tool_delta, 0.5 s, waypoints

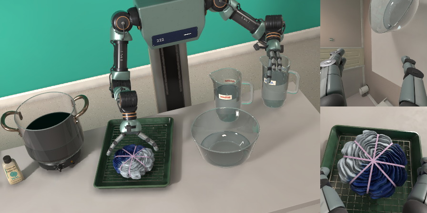R -266 1339 1377, -1 81 -59, -100 -6 -6, 126, tips 0 -102 126, 12 101 129, -12 101 129. L 345 1116 1551, -15 57 -81, -7 81 59, 126, tips 0 75 145, 12 -74 147, -12 -74 147. Camera 1414, -7 62 78, 99 11 0

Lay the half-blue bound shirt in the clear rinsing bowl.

R484498538500500500500t500499500i500501499m500501500 L500500500500500500500
